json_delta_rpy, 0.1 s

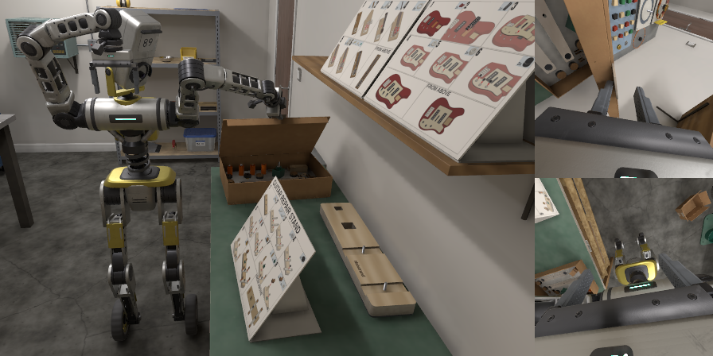R 278 22 512, 0 0 -100, 0 -100 0, 110. L 23 602 368, -71 40 -58, -58 14 80, 36. Base. Camera 1545 322 783, -90 14 -42, 14 99 4

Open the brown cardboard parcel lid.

{"left": {"position": {"x": -18.6, "y": -2.4, "z": 12.1}, "rotation": {"roll": 0.1, "pitch": -0.8, "yaw": 0.1}}}
